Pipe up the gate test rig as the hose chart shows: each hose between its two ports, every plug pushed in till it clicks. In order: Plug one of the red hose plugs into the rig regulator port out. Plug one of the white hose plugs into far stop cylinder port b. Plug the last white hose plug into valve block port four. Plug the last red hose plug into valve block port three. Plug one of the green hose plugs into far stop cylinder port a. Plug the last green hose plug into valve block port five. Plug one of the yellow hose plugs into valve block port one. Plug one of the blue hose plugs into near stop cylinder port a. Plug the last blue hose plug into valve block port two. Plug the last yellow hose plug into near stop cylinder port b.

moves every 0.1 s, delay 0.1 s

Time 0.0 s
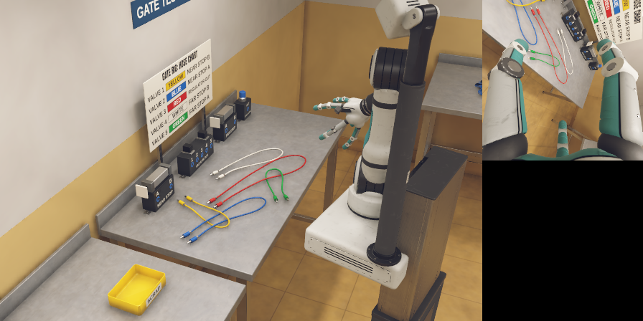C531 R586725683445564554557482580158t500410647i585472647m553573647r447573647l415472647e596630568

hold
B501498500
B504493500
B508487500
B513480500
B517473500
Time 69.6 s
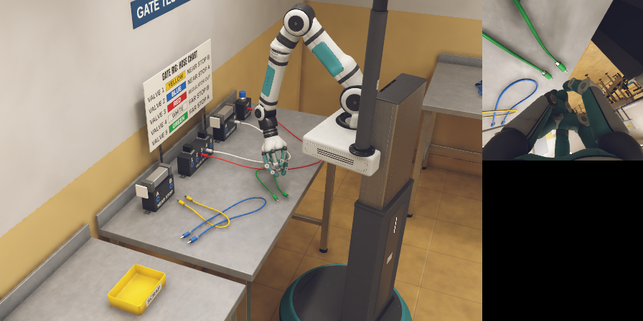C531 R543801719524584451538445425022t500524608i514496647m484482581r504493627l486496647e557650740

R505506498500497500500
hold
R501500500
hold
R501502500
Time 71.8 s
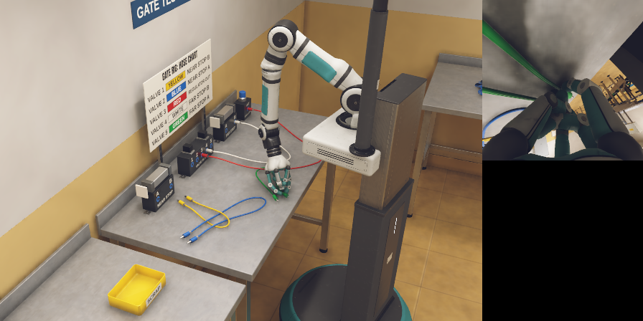C531 R547820715523584451536446424022t500524608i512495646m484482581r505492627l487494646e543666742

Ri503502502l498503502
Ri505503502l497503502
Ri506501503l495501503
Ri506497503l494497503
Ri505494503l494494503
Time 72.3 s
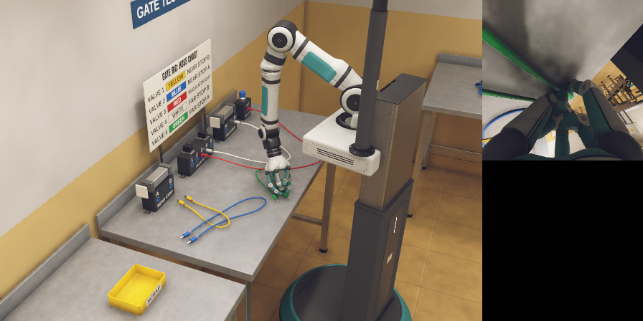C531 R546820715523584451536446424022t500524608i514499646m484482581r504492627l487499646e543666742

Ri494498500l507499499
Ri481503488l519503488
hold
Ri486502490l514502490
Ri488500493l512501492
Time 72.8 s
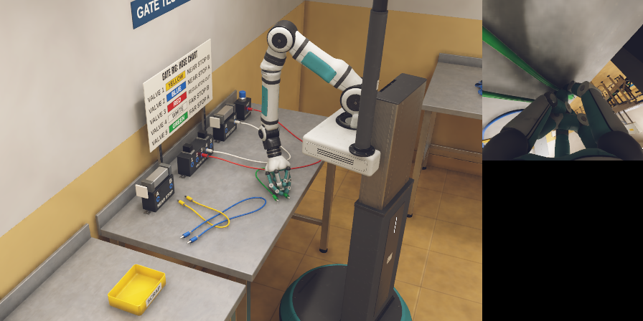C531 R547821715523584451536446424022t500524608i510500644m484482581r504492627l491500644e543667742

hold
Ri489499493
hold
hold
hold
R502485500499501500500
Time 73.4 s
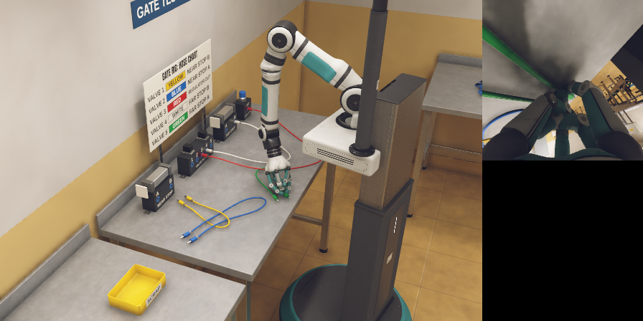C531 R547821715523584451536446424022t500524609i511499645m484482580r505492626l492500644e543667742

R502470500499503500500
R502461501498509500500
R502459501496515499500
R502458501495518498500
R502458501495519499500
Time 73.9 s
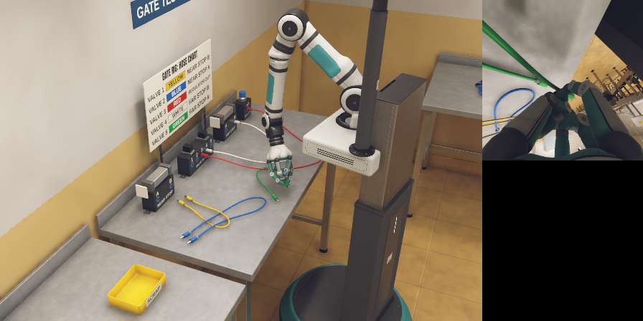C531 R547806715517582446526443422022t500524608i511499645m484482581r504492627l492500644e554654742

R501458504495518499500
R499459508495518499500
R496464517495519500500
R493470525495519500500
R489480533496519500500
